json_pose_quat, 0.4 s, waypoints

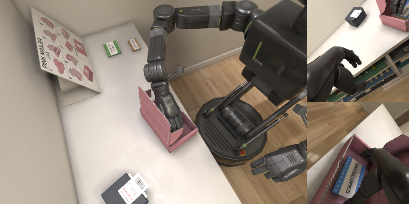R 520 -71 53, 9 0 -100, 0 100 0, 96, tips 15 -22 118, 21 116 119, 4 116 119, -13 117 116, -27 111 98. L 390 261 144, 0 0 -100, -98 20 0, 43, tips 15 -18 124, 23 -76 125, 7 -76 125, -10 -40 66, -22 -39 59. Base. Camera 731 202 781, -23 -45 -86, -85 52 -5
{"right": {"position": [0.520, -0.071, 0.053], "rotation": [0.045, 0.001, 0.999, 0.000], "gripper": 0.096, "thumb": [0.015, -0.022, 0.118], "index": [0.021, 0.116, 0.119], "middle": [0.004, 0.116, 0.119], "ring": [-0.013, 0.117, 0.116], "little": [-0.027, 0.111, 0.098]}, "left": {"position": [0.390, 0.261, 0.144], "rotation": [0.000, 0.632, -0.775, 0.001], "gripper": 0.043, "thumb": [0.015, -0.018, 0.124], "index": [0.023, -0.076, 0.125], "middle": [0.007, -0.076, 0.125], "ring": [-0.010, -0.040, 0.066], "little": [-0.022, -0.039, 0.059]}, "base": [0.000, 0.000, 0.000]}

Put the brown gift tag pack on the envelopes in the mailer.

{"right": {"position": [0.509, -0.072, 0.101], "rotation": [0.044, 0.002, 0.999, 0.001], "thumb": [0.015, -0.022, 0.117], "index": [0.021, 0.116, 0.118], "ring": [-0.013, 0.116, 0.116], "little": [-0.028, 0.113, 0.095]}, "left": {"position": [0.390, 0.262, 0.143], "gripper": 0.044, "middle": [0.006, -0.076, 0.125], "little": [-0.021, -0.039, 0.060]}}
